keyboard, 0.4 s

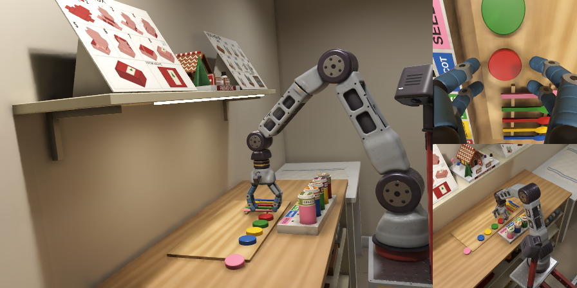R 146 409 1427, 0 100 0, -93 0 37, 65, tips 19 -40 147, 18 41 147, -18 40 146, -18 -40 146. Base. Camera 467, -1 11 99, 100 9 0

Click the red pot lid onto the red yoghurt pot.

> f20 w1 x10 thumb 0 5 0 index 0 -5 -1 middle 0 -5 0 ring 0 5 0
